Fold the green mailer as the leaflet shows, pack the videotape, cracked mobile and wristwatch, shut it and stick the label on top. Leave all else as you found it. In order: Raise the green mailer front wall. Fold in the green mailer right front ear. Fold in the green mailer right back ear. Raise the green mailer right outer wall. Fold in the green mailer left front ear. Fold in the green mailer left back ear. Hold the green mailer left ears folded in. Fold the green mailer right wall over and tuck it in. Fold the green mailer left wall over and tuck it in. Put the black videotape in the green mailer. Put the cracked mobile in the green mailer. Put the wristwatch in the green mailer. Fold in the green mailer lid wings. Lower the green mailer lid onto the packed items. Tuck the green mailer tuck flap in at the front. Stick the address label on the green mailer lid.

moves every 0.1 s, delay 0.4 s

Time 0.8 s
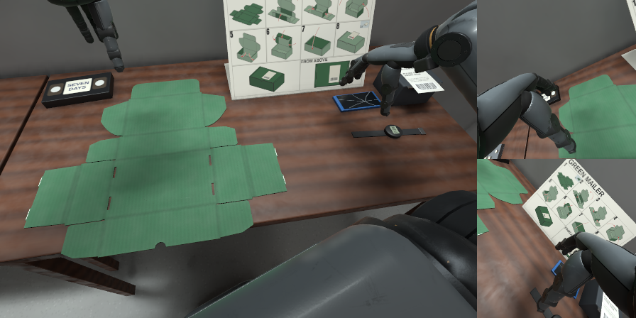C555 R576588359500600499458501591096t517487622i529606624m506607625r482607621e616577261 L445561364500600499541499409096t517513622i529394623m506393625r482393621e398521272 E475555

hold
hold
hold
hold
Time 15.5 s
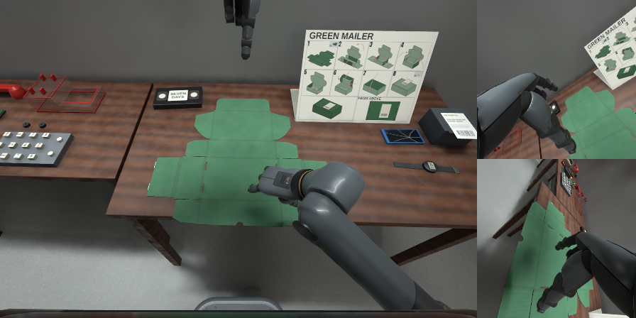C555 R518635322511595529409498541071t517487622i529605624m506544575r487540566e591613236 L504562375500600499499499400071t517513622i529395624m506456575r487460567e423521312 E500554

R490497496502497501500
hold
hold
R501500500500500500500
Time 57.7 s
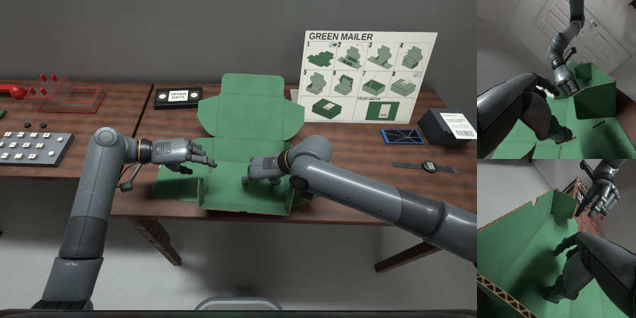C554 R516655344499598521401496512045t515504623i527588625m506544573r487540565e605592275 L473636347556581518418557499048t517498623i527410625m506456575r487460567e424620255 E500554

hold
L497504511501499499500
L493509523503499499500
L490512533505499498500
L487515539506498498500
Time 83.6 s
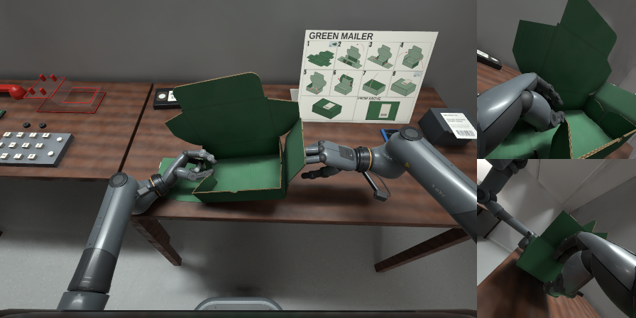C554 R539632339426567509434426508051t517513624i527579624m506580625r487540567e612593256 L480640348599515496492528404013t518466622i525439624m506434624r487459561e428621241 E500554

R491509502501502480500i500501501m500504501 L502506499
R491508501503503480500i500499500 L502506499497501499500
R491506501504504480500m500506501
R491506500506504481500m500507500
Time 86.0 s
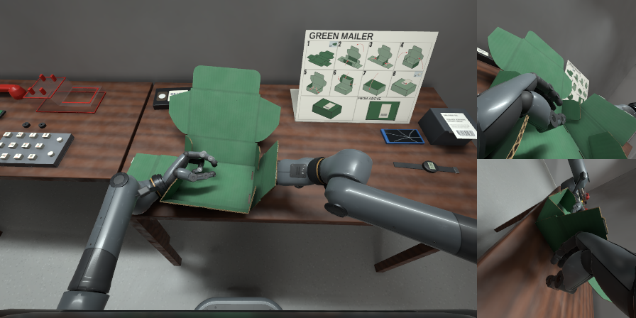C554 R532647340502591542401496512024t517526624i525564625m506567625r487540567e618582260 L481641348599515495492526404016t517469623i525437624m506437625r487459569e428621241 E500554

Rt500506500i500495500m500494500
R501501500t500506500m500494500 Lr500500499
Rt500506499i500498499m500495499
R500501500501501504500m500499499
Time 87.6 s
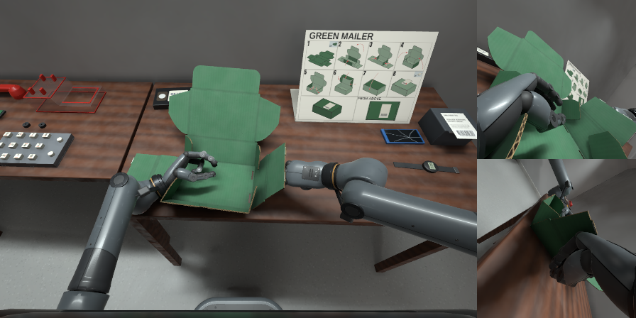C554 R534647339485589544403477513000t516541623i524552625m506550624r487540560e621574258 L481641348599515495492526404016t517469623i525437624m506437625r487459567e428621241 E500554

R500499499m500499500r500500501
Rt501502500i500498499
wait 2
R510498499498500500500t500501500i500499500m500501500r500500501 L495493501
R522497497496500500500t500497500i500504500m500506500r500499503 L489487502t500503500i500497500m500497500r500499500
R529495497495501501500t500492500i501509500m500511500r500499505 L487485502t500508500i501492500m500492500
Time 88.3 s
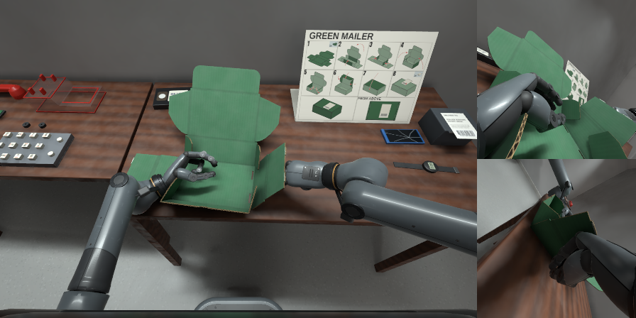C554 R534647339485589544403477512000t516540623i524551625m506550624r487541561e622574258 L481641348599515495492526404016t517469623i525437624m506437625r487460567e428621241 E500554

R531495497495501501500t500491501i501512501m500511501r500499505e506465502 L488486501
R530493497494501500500t500498501i500503500m500502501e505480491 L488486502
R523479495492500500500t500496500i500504499m500504500e505479488 L483478504
R517461495491499499500t500499500i500500499m500501500 L475467506
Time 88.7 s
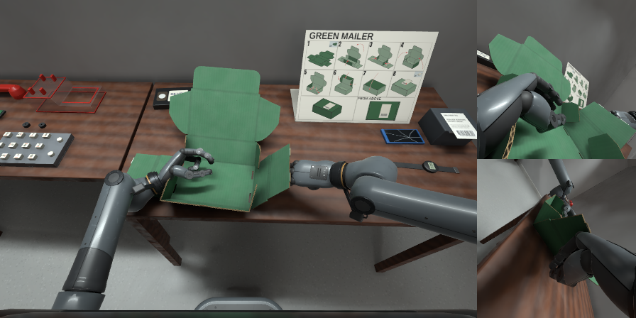C555 R540646338485590541404477514000t516539623i524553625m506554624r487541563e623567259 L478638348599515495492526404019t517471624i525435624m506435625r487460567e426621241 E500554

R502451496491499498500t500493500i501507500m500507500 L467468511497501503500t500506500i501494500m500494500
R487449497491499497500t500489500i501511500m500510500 L462477516493502505500t500512500i501489500m500488500
R473456500493499496500t500485500i501515500m500515500 L464487517492502506500t500516500i501485500m500484500
R461465503495499496500t500498500i500504501m500504501 L471495515493502506500t500517500i502483500m500483500
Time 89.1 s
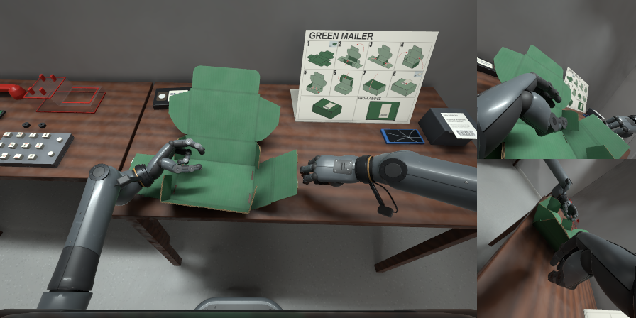C555 R552639336485593532404479517013t516532624i525561624m506562624r487540567e626555257 L471629350599515495492526404032t517477623i526429624m506429625r487459567e422620241 E500554

R453474504497500496500t500499500i500500501m500501500 L484498509496501504500t500518500i501485500m500483500
R449481505498500496500t501496500i500503500m500503500 L495499503t500518499i502483500m500483500
R447492505499500497500t500488500i501511500m500511500 Lt500514498i501487499m500486499
R446501506500500497500t500484500i501516500m500515500 L500500500
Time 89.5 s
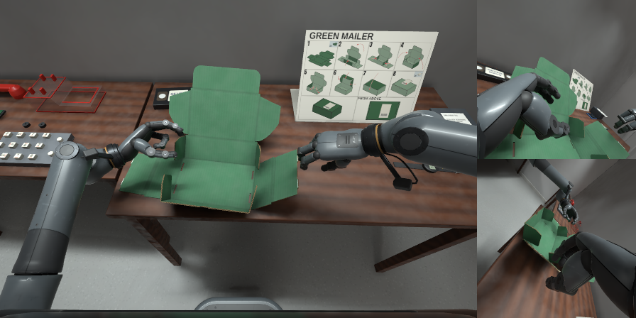C554 R546620335489597521403485517038t516520624i526574624m506574625r487540567e626544258 L456621356597522491487517402059t517490624i527416625m506415625r487459567e412615247 E500554

R447507507501500497500t500486500i501513500m500513500 Li500497499
R450509507502500497500 Lm500499500
R458509505501500498500
R468508503501500498500
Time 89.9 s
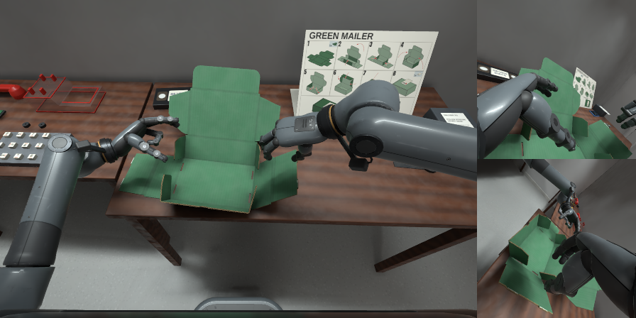C554 R523614338495598519402492517051t517514624i527581625m506581625r487540567e622555272 L453620357597524490486514402096t517511622i529395624m506395625r487459567e408614250 E500554

R479512502
R488518501
R491526501 Li500498499
R489534502
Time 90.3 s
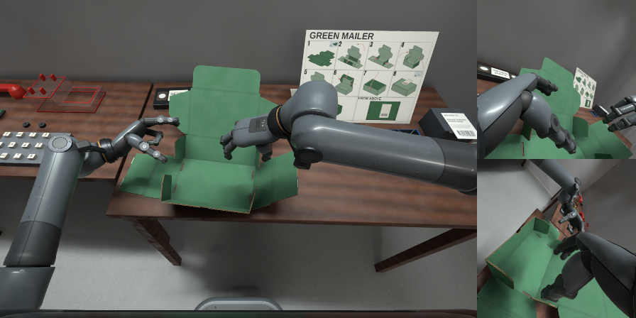C555 R504617340500598520401496517072t517502624i528591625m506591625r487540567e609569288 L453620357597524490486514402096t517513622i529396624m506393624r487459567e408614249 E500554

R489540503
R490543503
R493543501
R497540500
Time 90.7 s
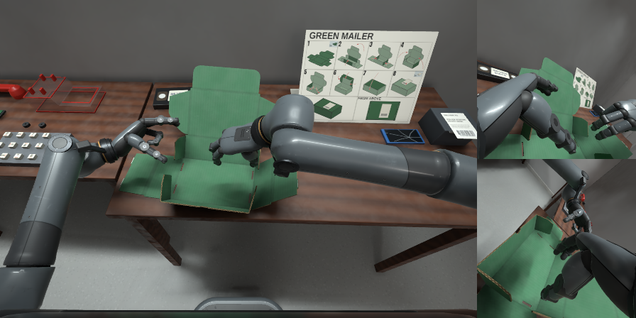C554 R497626341501598520401497517072t517502624i528591625m506591625r487540567e603576292 L453620357597524490486514402096t517513622i529397624m506393624r487459567e408614250 E500554

R499532500e493512496
R498524501e494508497
R497519500e494508498
R498516500e496507498
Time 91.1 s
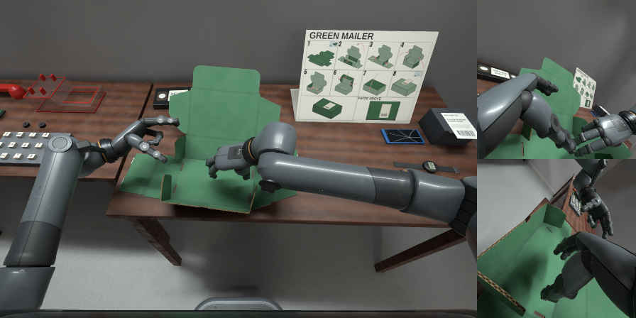C555 R494645342500598520401497516072t517502624i528591625m506591625r487540567e597586291 L453620357597524490486514402096t517513622i529398625m506393624r487459567e408614250 E500554

R506510501
R517507502500498500500
R525508503500497500500 L501501501499500500500
R527508503499496501500 L501501502
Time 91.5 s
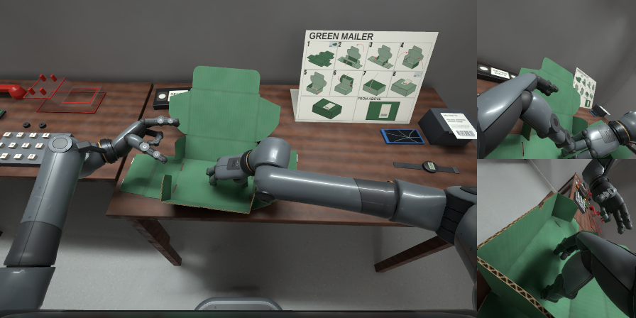C555 R493655342500598521401497516073t517502624i528591625m506591625r487540567e594590290 L453621357597524490486514402096t517513622i529398625m506393624r487459567e408613250 E500554

R528508503499496501500t501495500
R528509503499496501500t502494499
R528509502499496501500t503492499
R527509502499497501500t503489499
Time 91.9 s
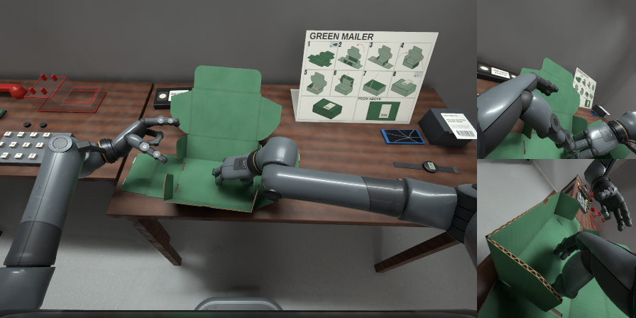C554 R498655343500598522401497513068t515506624i528591625m506591625r487540567e597588290 L453620358597524490486514402096t517513622i529398625m506393624r487459567e409614250 E500554

R520509502499498501500t503487500
Rt503486499
Rt503487499
Rt503488499
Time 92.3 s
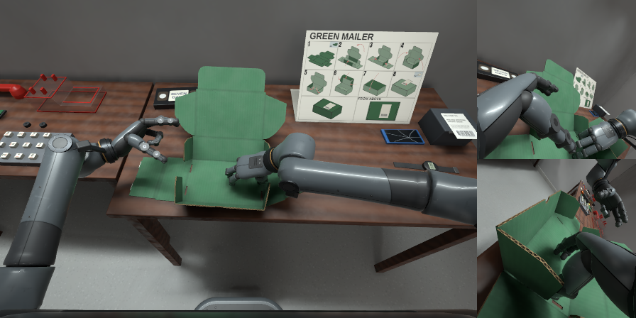C554 R508655344498598521400497507065t516509623i528591625m506591625r487540567e603581289 L453620358597524490486514402096t517513622i529398625m506393624r487459567e409614250 E500554

Rt504488499
Rt504488499
Ri500501500 L502500501
Ri500501499 L502499500
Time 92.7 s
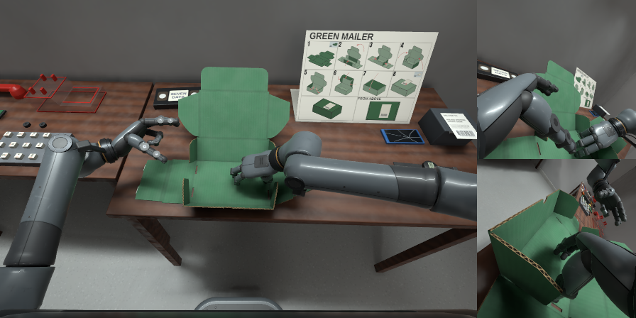C554 R511655345498598521400497506070t516504623i528591625m506591625r487540567e605579289 L453620358597524490486514402096t517513622i529398625m506393624r487459567e409614250 E500554

L502500500
hold
Ri500501500
Rt504493499
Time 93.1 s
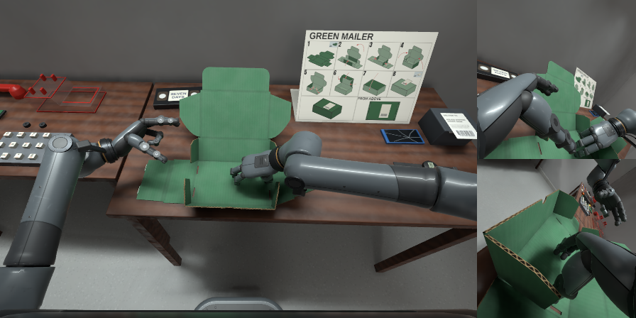C554 R510655345498598521400497506073t516501624i528591625m506591625r487540567e605578289 L454620358597524490486514402096t517513622i529398625m506393624r487459567e409614250 E500554

Rt504494499
R504507499 L504502503498500499500
R501502498499501501500t504495499i500502500 L511507507494498497500
R497498497 L519513511490496496500
R493498497500501501500t504497500 L524516514487494495500
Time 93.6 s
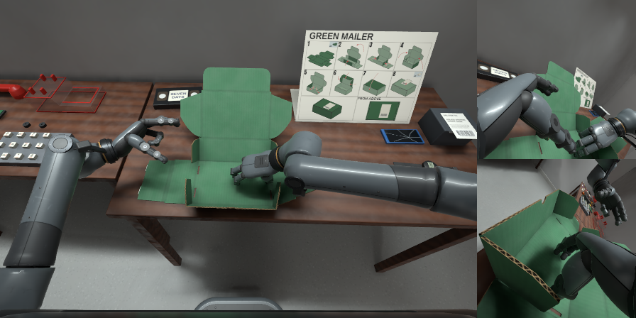C554 R511655345498598521400497506075t516499623i528591624m506591625r487540567e605578289 L454620357597524490486514402096t517513622i529398625m506393624r487459567e409614250 E500554

R492500498t500502500i500499500 L524518511487494495500
R495506499t497506501 L520521504491496496500
R498509499t497507501 L515521497495497498500
Rt497509501 L509518492497499499500
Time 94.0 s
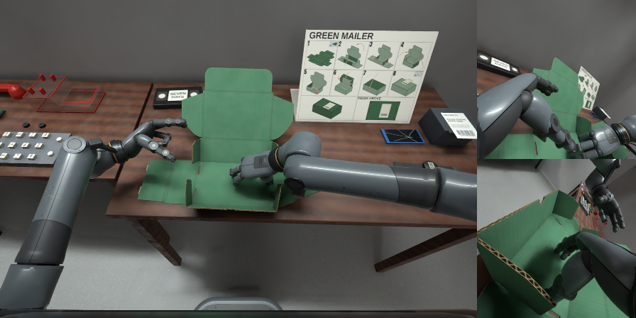C555 R509655343498598521400497506080t520495623i528593624m506591625r487540567e605579288 L459624360598518491491503401096t517513622i529398625m506393624r487459567e410614250 E500554

R500509500499500500500t498510501 L503512488
Rt498511501 L500506484500500500500
Rt499511501i500500501 L499501481
Rt500512501 L498501480
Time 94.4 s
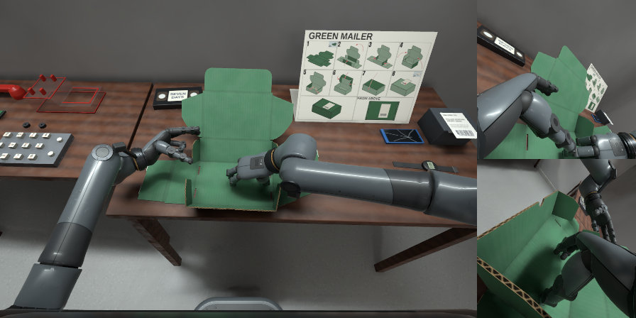C554 R507655344498598521400497507080t518495623i528591624m506591625r487540567e603581289 L467631362599512495496492400096t517513622i529398625m506393624r487459567e414616251 E500554

Rt501511501 L498503480m500502501
Rt502510501 L499506480
Rt503510501 L499508480e497497480
L498510482m500502500
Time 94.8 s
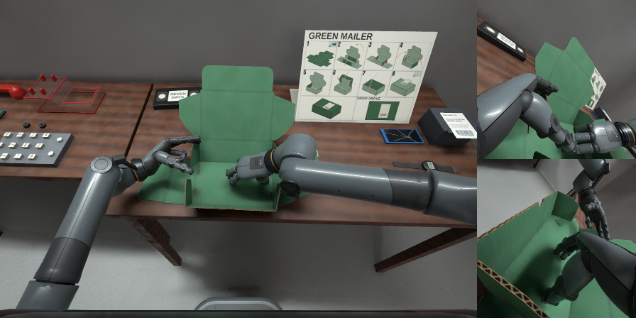C554 R507655344498598521400496507075t515499623i528590625m506591625r487540567e603581289 L467633354599512495496492400096t517513622i529398625m506391624r487459567e415617245 E500554

Rt504508501i500502500 L498511487500500500500
L498510494504500500500
L499509501507500500500
Rt504506501 L499507506505500500500
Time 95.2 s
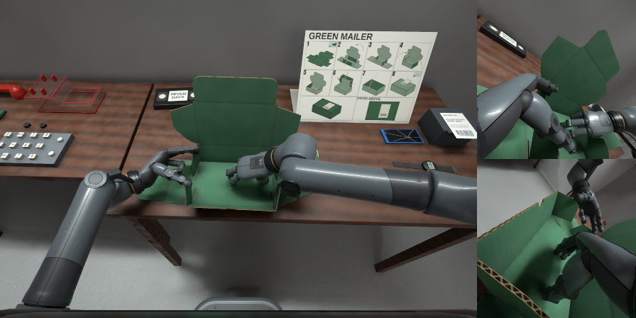C554 R507655344498598521400496507071t515503623i528590625m506591625r487540567e603581289 L467635345599512495496493400096t517513622i529398625m506393625r487459567e414617236 E500554

Rt505505500i500503499 L499505509503501500500
L499503510503501500500m500499500
Rt505504500 L499503511503500500500t496499500m500498500
R501509500t505504501 L500503511503500500500
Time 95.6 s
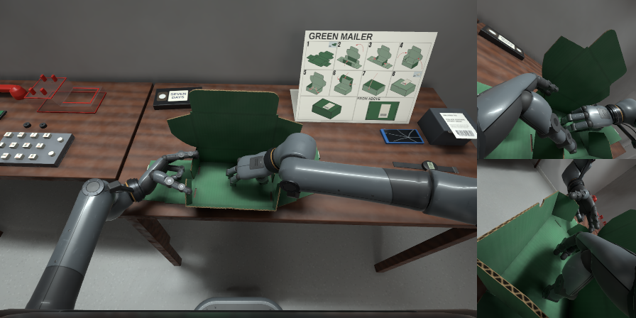C554 R507655344498598521400497507070t515504624i528590625m506591625r487540567e603581289 L467637343599512497497502400096t519513622i529398625m506394625r487459567e416617233 E500554

L500504509503500500500t497496501i500502500m500504500
Rt506503501i500503500 L499505506502500500500t498491502i499508500m500511500
L499505503501500500500t498486501i499509499m500512500
Rt506503501 L499505501501500500500i499507499m500512500
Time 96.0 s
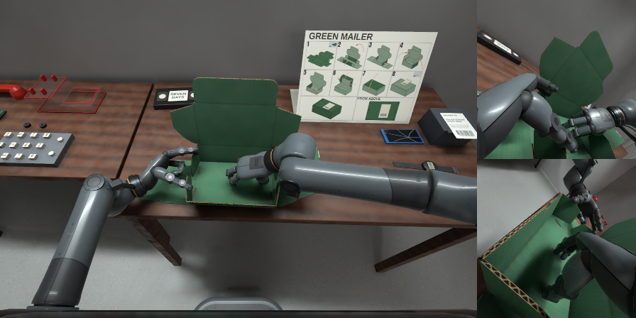C554 R507655344499598521400497507070t516504623i528591624m506591625r487540567e603581289 L467636346599512497496508400096t519513622i529398625m506394625r487459567e418618236 E500554

Rt506502501 L499505501i499507499m500512500
Ri500500501 L500506501501500500500i499511500m500512500
Lt498497498i499511500m500512500
Rt506502500 L500506500501500501500t497492499i499511500m500512500
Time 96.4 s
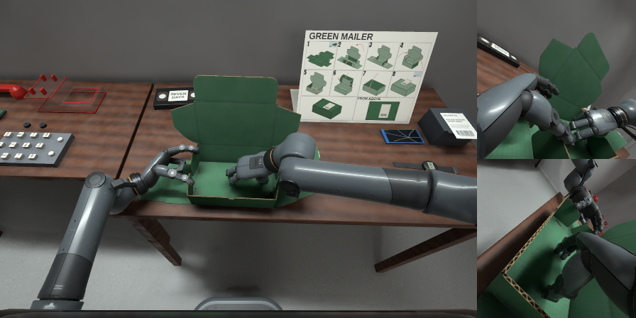C554 R507655344499598521400498507072t516504624i528593624m506591625r487540567e603581289 L467637348599512497496512401081t518503624i528408625m506403625r487459567e420619238 E500554

Lt497489500i500505500m500512500
Rt506501500i500499500 L499506500501500500500t497489500i499505500m500505500
Ri500499499 L499506500501500500500t497491500m500506500
L500506500501500500500t498499499m500504499r500500499
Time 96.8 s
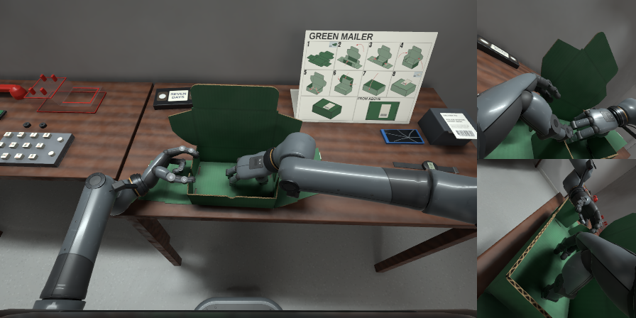C554 R507655344499598521400497506072t516503624i528593625m506591625r487540567e603581289 L467637348599512498496514401059t520494624i527420625m506417625r487459567e420619239 E500554

L501506501501500500500t498499500i500503500m500506499r500500497
L503506501m500507499
Rt506501500i500498500 L506506500t498499500r500500497
L508507500t498498499r500500497
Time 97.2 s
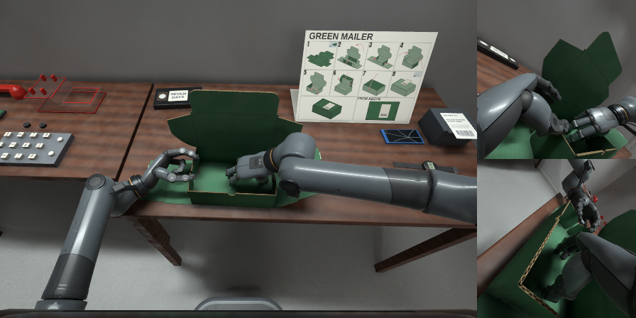C554 R507655344499598521400497506072t516503624i528592625m506591625r487540567e603581289 L467638348599512498496517401041t519481624i526426625m506422625r487459567e421620239 E500554

L508507500
Ri500498501 L508507500
L507507500498500500500
Rt506502501 L504507500
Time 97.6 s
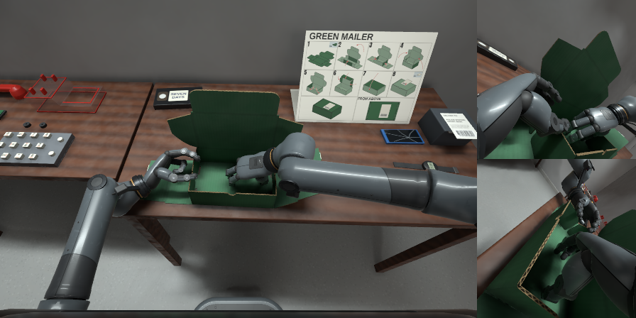C554 R507655344499598521400498506073t517502623i528592624m506591625r487540567e603581290 L469638348599512499497518402038t520481624i526429625m506424625r487459563e422620239 E500554

hold
Rt507501501i500497500
hold
R503505499
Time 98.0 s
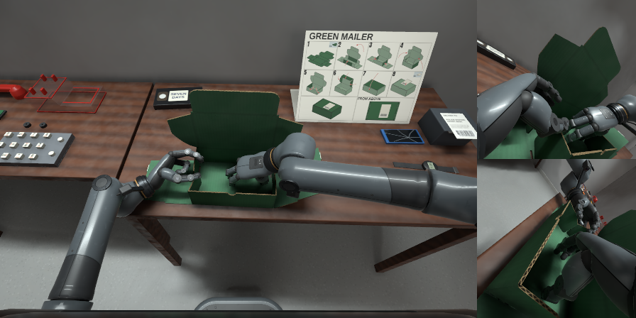C554 R507655344498598522400497506073t516502623i528592625m506591625r487540567e603581290 L471638348599512499497518402035t520479623i526429625m506427625r487459562e423620239 E500554

R503496499
R502482500
R501465501500501501500t499500500i500501500
R500456500t495499500i500502500
R499453501500501501500t495499500
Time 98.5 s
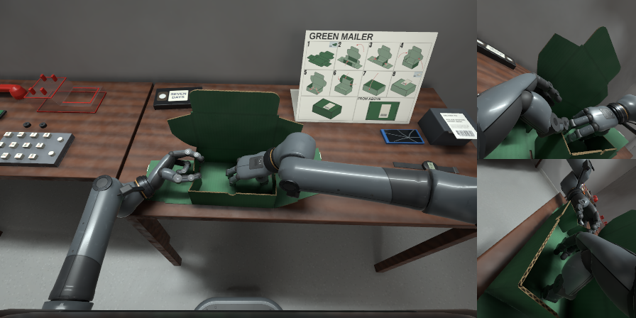C554 R507655344499598521400498507071t519503624i528590625m506591625r487540567e603581289 L471638347599512499497518402035t521479623i526429625m506427625r487459562e424620238 E500554

R499457505t496499500
R498468515500501500500
R496481524
R495491527501500500500e489493515
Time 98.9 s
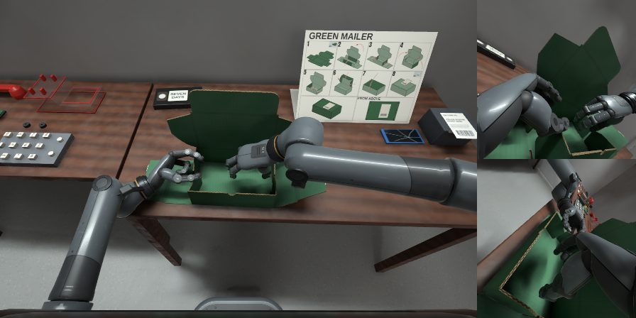C554 R507640343498598521400497508072t519502624i528591625m506591625r487540567e606575289 L471638347599512499497518402035t521479623i526429625m506427624r487459562e423620238 E500554

R495496528
R495498528501500500500
R496498527
R496498526501500500500
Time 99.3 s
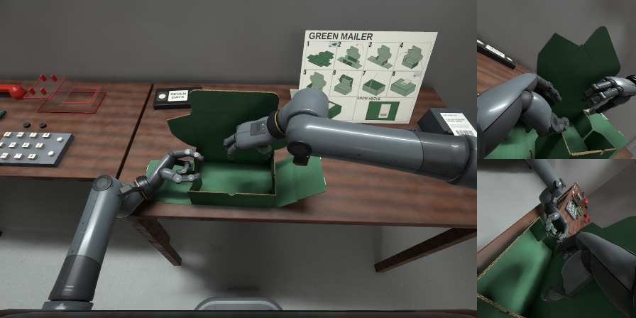C554 R506627350499598522400496509073t517502624i528591625m506591625r487540567e606568293 L471638347599512499497518402035t521479623i526429625m506427624r487459562e423620238 E500554

R498497518
R505495500 L499507500
R514494482
R521492468498500500500
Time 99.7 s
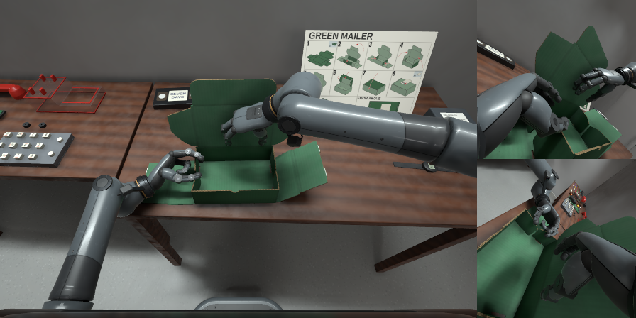C554 R504626361499597523400497509073t517502624i528591625m506591625r487540567e601567298 L471638347599512499497518402035t520478623i526429625m506426625r487459562e423620238 E500554

R528490464496500501500t500502500i500496500m500496500 Lt497501501
R537490469495500504500t500508500i499490500m500490500
R545492476493499506500t500510500i500495500m500495500
R551493482492499508500i500495500m500495500
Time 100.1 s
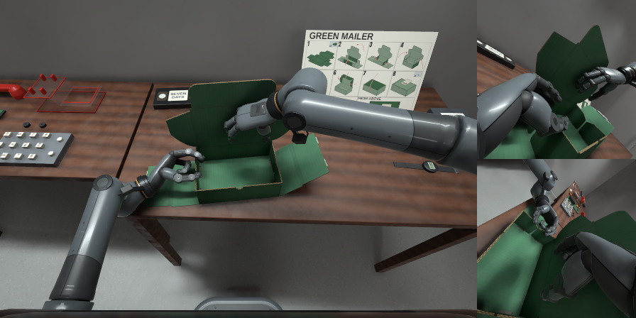C554 R508623359499597523400497509073t517502624i528591625m506591625r487540567e603565297 L471638347599512499497518402033t520478623i526429625m506427624r487459562e424620238 E500554

R553493487491499510500t500499500i500498500 Lr500500501
R552493490491498510500t500498500i500499500m500499500e516479468 Li500499500
R547493491492498509500m500499500 Lr500500502
R538494493493499508500t500503499i500498500m500498499r500500498 Lt497502500
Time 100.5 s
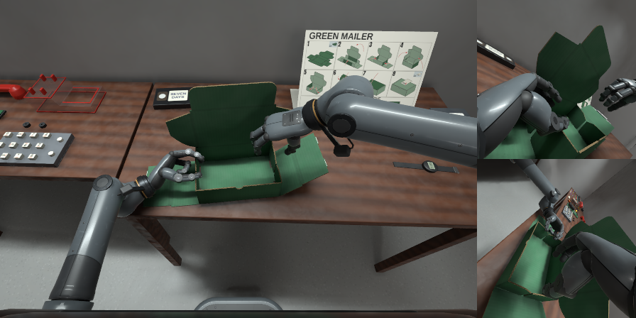C554 R525619346492598516401490509058t517510624i527584625m506584625r487540567e616557283 L471638347599512499497518402033t520478624i526429625m506427624r487459562e423620238 E500554

R526496496495499506500t500502500m500499500r500501500 Lr500500502
R513499499t500500499i500499500m500499500r500500501 Lm500501500
Rt500502500r500500501
Rt500502500
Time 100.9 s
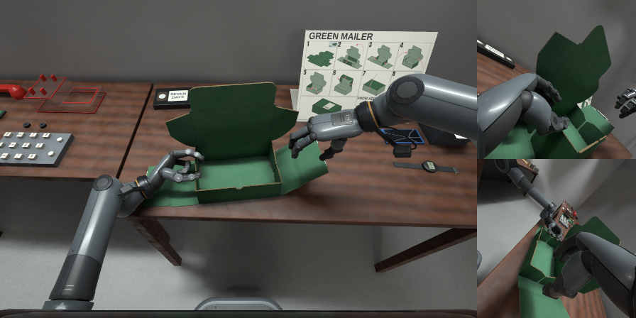C554 R545616340478597505403478509057t517509624i527582625m506582625r487540567e623549268 L471638347599512499497518402034t520478624i526428625m506427624r487459563e423620238 E500554

Lm500501500
Rm500501500 Lr500500501
Lm500501500
R500501502
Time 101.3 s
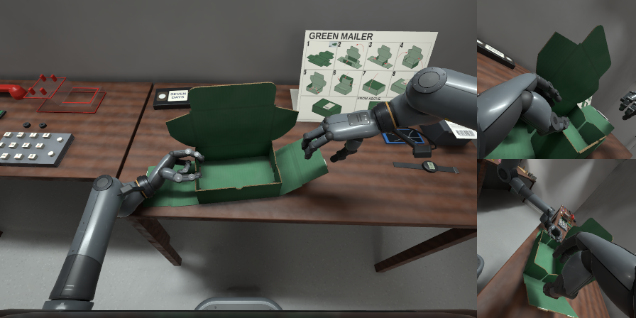C554 R550615339474597502404474509053t517511623i527581625m506581625r487540567e624547265 L471638347599512499497518402034t520478624i526428625m506427625r487459565e423620238 E500554

R500501503
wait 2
R508507507500498503500
R517513515500496507500
R527519523499494510500
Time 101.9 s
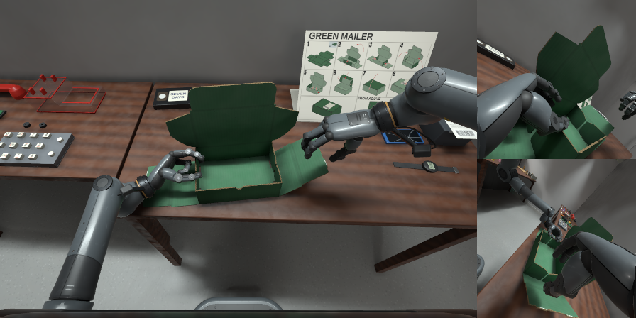C554 R550615339474597502404474509052t517512624i527581625m506581625r487540567e624548265 L471638347599512499497518402034t520478624i526428625m506427625r487459565e423620238 E500554

R533522528499492512500
R535527528500492514500
R535530526500493515500
R528536517499496514500
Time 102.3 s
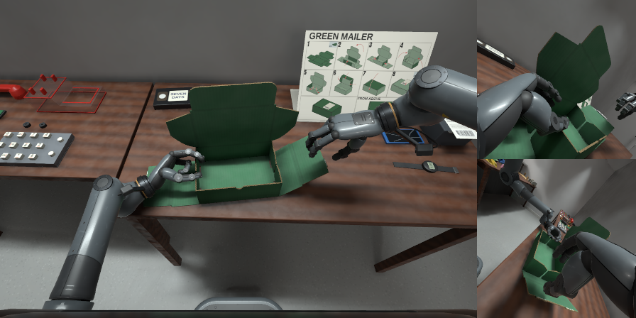C554 R555618343468595501405468505052t517513624i527581625m506581625r487540567e624552267 L471638348599512499497518402034t520478624i526428625m506427625r487459565e424620238 E500554

R517540508499498513500
R499531501499500511500
R483516499499500508500
R474500498499500505500e497513493
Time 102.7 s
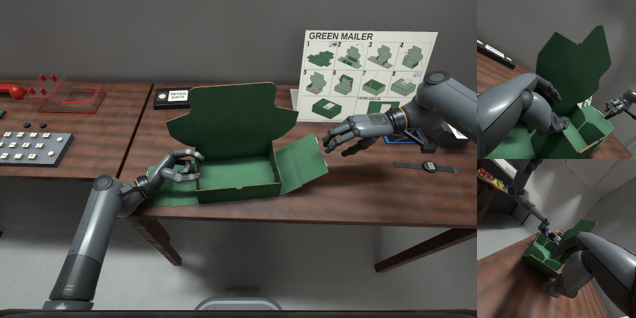C554 R569630354448585496415448495052t517513624i527581625m506581625r487540567e616569278 L471638347599512499497518402034t520478624i526428625m506427625r487459565e423620238 E500554

R470489498500500504500e503511487
R468487498500500503500e504508487
R467489498499500503500m500499500e501510489
R470492498499500502500m500498500e499509491
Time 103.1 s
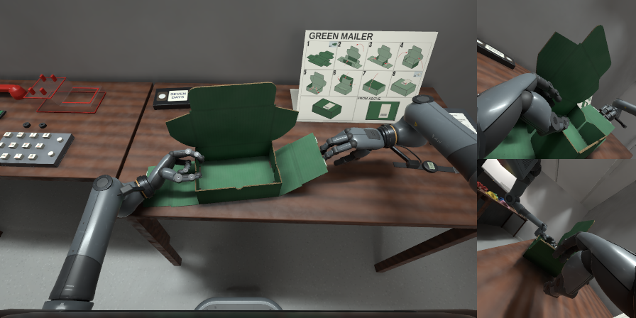C554 R567639354435576495424435495052t517513624i527581625m506581625r487540567e607580285 L471638347599512499497518402034t520478624i526428625m506427625r487459565e423620238 E500554

R476491499500500502500e500505494
R486494499e501501497
hold
hold
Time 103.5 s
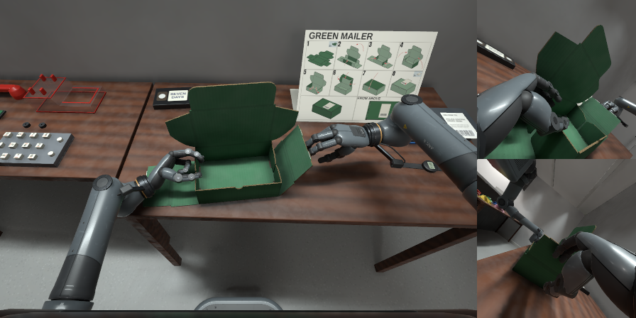C554 R553633353431572494428431495052t517513624i527581625m506581625r487540567e607585280 L471638347599512499497518402034t520478624i526428625m506427625r487459565e423620238 E500554

hold
R491500501499500502500
R483499500499500503500
R479498499500500503500
R479499498500501503500
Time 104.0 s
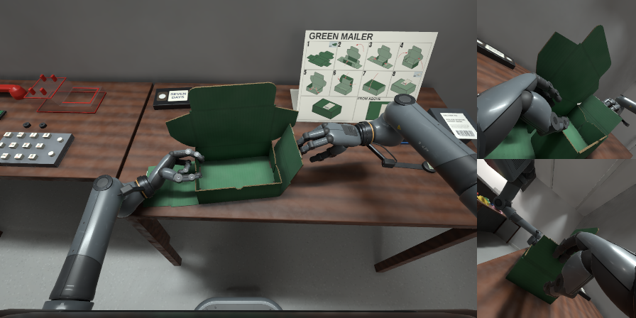C554 R548632352430571495429430495052t517513624i527581625m506581625r487540567e607586278 L471639347599512499497518402034t520478624i526428625m506427625r487459565e423620238 E500554

R480501498m500501500
R482502499500500501500
R483503500
R485503500e498501502
